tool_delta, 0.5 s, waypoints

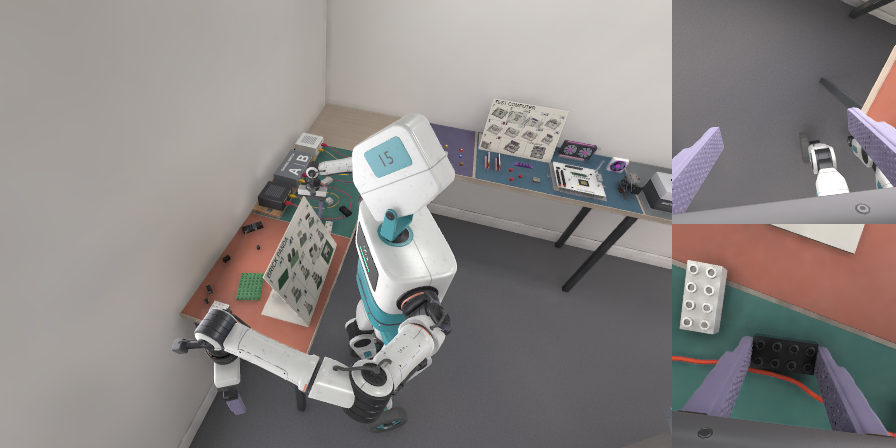R -70 1206 1182, -2 98 -17, -100 0 9, 62. L -202 881 309, 0 100 0, -21 0 98, 128. Base. Camera 2029, 3 73 69, 100 -4 0

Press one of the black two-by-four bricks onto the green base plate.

R510515443500500500490 L500500500 B500500500
